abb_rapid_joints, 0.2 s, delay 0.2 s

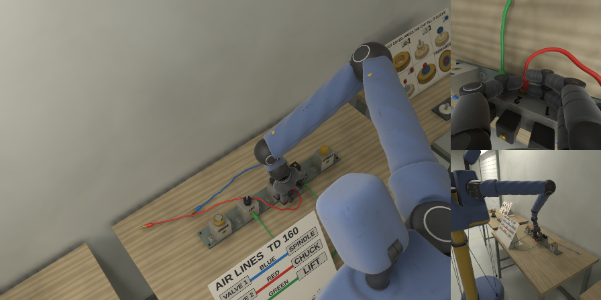R joints 95 35 -133 110 -69 -17 72, 645 -345 48, 4 -34 -94, -3 94 -34, 4, tips 0 -16 159, 15 8 162, -15 12 161. Torso joints 895. Base. Camera -131 388 1675, 54 -31 -78, -60 -80 -9
MoveAbsJ [95.4,35.3,-133.4,109.9,-69.0,-17.2,71.7], vmax, fine, tool0;
g_MoveTo 3.5;
Set_thumb [0.0,-16.3,159.4];
Set_index [15.2,7.7,161.6];
Set_middle [-15.2,11.7,160.9];
Set_torso [895.4];
Set_base [0.0,0.0,0.0];

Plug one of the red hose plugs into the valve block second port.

MoveAbsJ [95.4,35.2,-133.4,109.8,-68.9,-17.6,71.4], vmax, fine, tool0;
g_MoveTo 4.6;
Set_thumb [0.0,-17.3,157.4];
Set_index [15.2,14.7,159.6];
Set_middle [-15.2,15.7,158.9];
Set_base [0.2,0.0,0.0];
